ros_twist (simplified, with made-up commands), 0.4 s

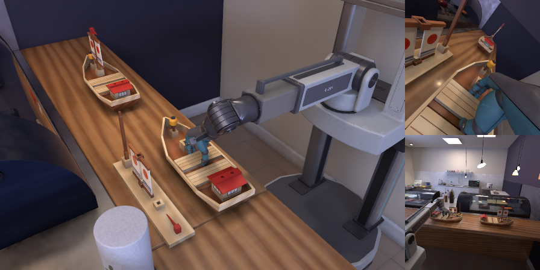R 669 -74 71, -1 1 -100, -6 -100 -1, 51, tips 15 13 122, 24 79 123, 6 79 123, -8 29 64, -17 31 56. Base. Camera 1161 624 787, -47 -65 -60, -81 59 0

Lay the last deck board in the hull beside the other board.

twist: {linear: {x: -0.001, y: 0.001, z: 0.000}, angular: {x: 0.00, y: 0.00, z: 0.00}}
gripper: {position: 0.051}
thumb: {thumb_x: 0.001, thumb_y: -0.040, thumb_z: 0.007}
index: {index_x: 0.003, index_y: 0.026, index_z: 0.002}
middle: {middle_x: 0.001, middle_y: 0.029, middle_z: 0.005}
ring: {ring_x: -0.002, ring_y: 0.000, ring_z: 0.003}
little: {little_x: 0.000, little_y: 0.000, little_z: 0.000}
cmd_vel: {linear: {x: 0.000, y: 0.000}, angular: {z: 0.000}}
